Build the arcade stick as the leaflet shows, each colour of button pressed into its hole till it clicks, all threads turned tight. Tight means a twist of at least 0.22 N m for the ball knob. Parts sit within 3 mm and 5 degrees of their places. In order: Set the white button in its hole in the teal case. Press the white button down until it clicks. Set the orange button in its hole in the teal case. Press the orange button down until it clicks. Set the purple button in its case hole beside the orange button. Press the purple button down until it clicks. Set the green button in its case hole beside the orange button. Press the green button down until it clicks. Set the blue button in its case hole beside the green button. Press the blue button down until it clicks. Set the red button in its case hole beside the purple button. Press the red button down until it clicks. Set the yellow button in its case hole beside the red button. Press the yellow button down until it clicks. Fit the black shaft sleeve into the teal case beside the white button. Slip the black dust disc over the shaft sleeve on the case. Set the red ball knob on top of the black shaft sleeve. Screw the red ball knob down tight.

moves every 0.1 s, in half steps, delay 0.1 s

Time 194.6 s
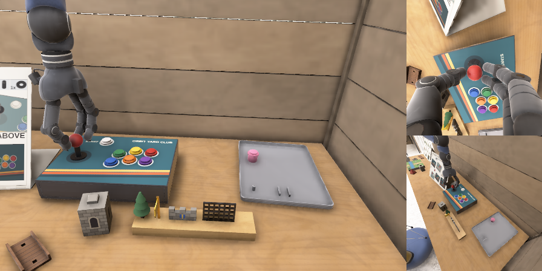C528 R422584400500600500520500598030t500473676i515526678m485525678e329459361

R501500498500470500500t500499500i500496500m500495500
Ri500496500m500495500
Rt500501500i500499500m500499500
R499500496500510500500t500509498i500496499m500495498
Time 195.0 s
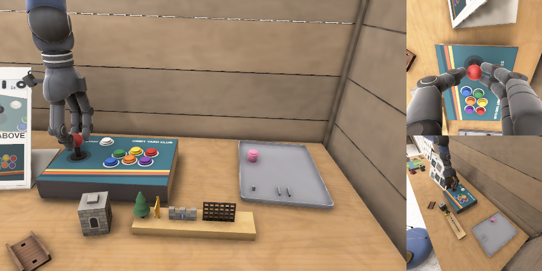C528 R423584400500600500506500600028t500472676i515523678m485522678e329460361

R499500496500532500500t500518494i500489496m500488495
R499500496500558500500t500525490i500482493m500481492e510480506
R499500498500580500500
R499498498500592500500i500482494m500481493
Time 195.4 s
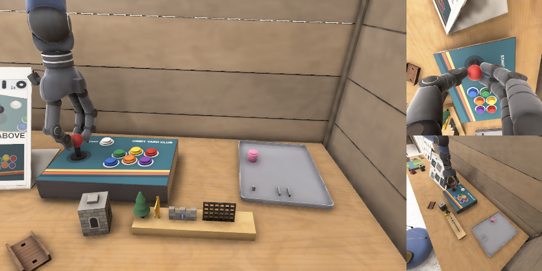C528 R422584400500600500543500590023t500476676i515521677m485521677e330457361

R499498498500596500500e510470506
R499498498500598500500
R499498498500598500500i500483494
R499498498500598500500e512470505
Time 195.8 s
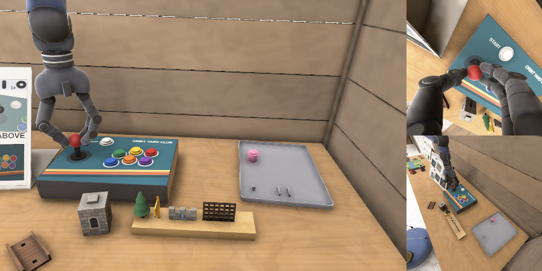C528 R422584400500600500592500540022t500475676i515521677m485520677e332451362

R499498498500598500500
R499498498500600500500e516466506
R499498498500600500500
R500498500500602500500t500522491i500484494m500483493e519464507
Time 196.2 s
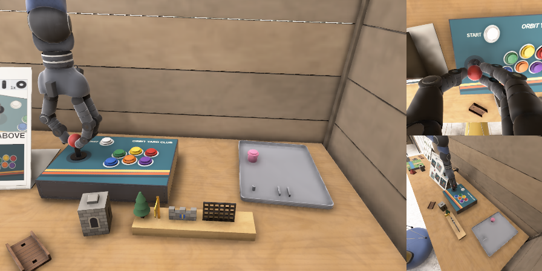C528 R422584400500600500595500468022t500475676i515521677m485520677e336444363

R502500499500602500500
R501500498500600500500e521464507
R501498498499602498500
R501500498500602500500
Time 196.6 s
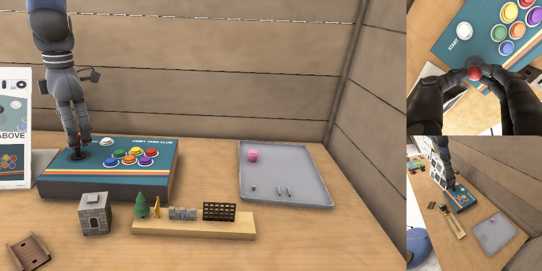C528 R422584400500600500548500412022t500475676i515521677m485520677e340436365

R501500498500602500500e527466509
R503500497500602500500
R503500497500602500500
R503500497500600500500e527468507
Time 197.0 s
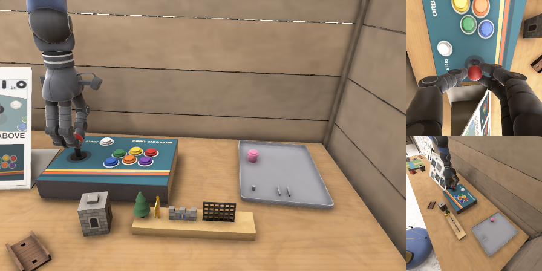C528 R422584400500600500475500403022t500476676i515521677m485520677e345429366

R503500495498602501500
R503500495498602501500e531466508
R503500495499602498500e535464507
R501500496499602498500
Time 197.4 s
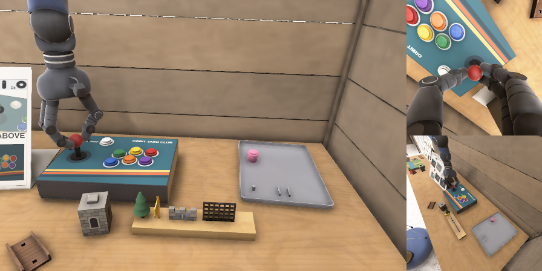C528 R423584400500600500416500445022t500476676i515521677m485521677e352421367

R502500493500602500500
R502500493500600500500t500522491i500483494m500481493
R502500493500590500500
R500500494500574500500e533476505
